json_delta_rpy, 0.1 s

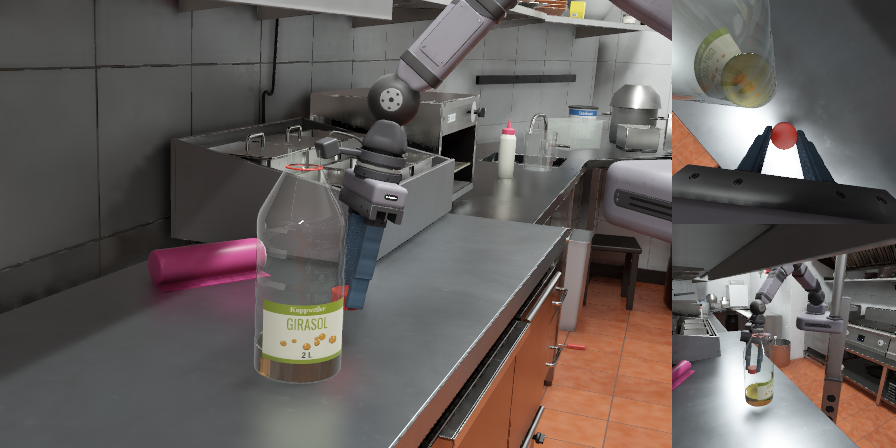R 280 462 68, 2 19 -98, 100 -8 1, 45. Camera -721 914 414, 90 -38 -22, -38 -92 4

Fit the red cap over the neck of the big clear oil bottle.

{"arm": {"position": {"x": -4.8, "y": -3.1, "z": 27.0}, "rotation": {"roll": -0.1, "pitch": 0.0, "yaw": 1.3}, "grip": 0.27}}
